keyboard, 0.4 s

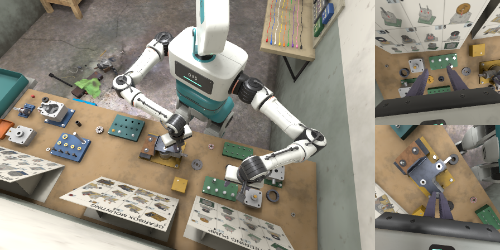R -30 972 387, 0 100 0, 89 0 46, 11. L 215 878 183, 0 100 0, -96 0 27, 60. Base. Camera 1090, 2 88 47, 100 -2 0

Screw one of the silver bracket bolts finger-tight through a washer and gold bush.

R> d1 f1 e43 x11
